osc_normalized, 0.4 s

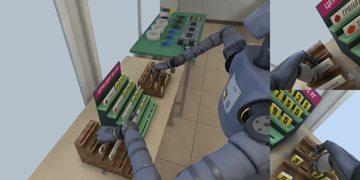R 461 -500 934, 23 -11 -97, 96 -11 24, 18, tips 15 30 124, 24 63 125, 6 64 125, -10 40 66, -21 40 59. L 630 102 953, 24 -4 -97, -96 13 -24, 19, tips 15 -30 125, 23 -63 126, 7 -63 125, -10 -40 66, -22 -39 59. Base. Camera 333 587 1729, 20 -74 -64, -97 -23 -4

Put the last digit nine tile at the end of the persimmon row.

[-0.092, -0.476, -0.039, -0.039, 0.007, 0.006, 0.61, 0.000, 0.000, 0.000, 0.000, 0.000, 0.000, 0.000, 0.000, 0.000, 0.000, 0.000, 0.000, 0.000, 0.000, 0.000, 0.000, 0.000, 0.000, 0.000, 0.000, 0.000, 0.60, 0.000, 0.000, 0.000, 0.000, 0.000, 0.000, 0.000, 0.000, 0.000, 0.000, 0.000, 0.000, 0.000, 0.000, 0.000, 0.000, 0.000, 0.000]
